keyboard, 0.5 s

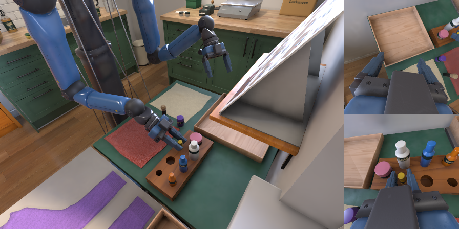R -6 545 424, 75 53 -39, -47 1 -88, 29. L 191 424 736, 24 76 -60, -93 0 -37, 94. Base. Camera 608, -5 68 74, 100 7 0

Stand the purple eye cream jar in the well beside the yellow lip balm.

R> a11 r22 w7
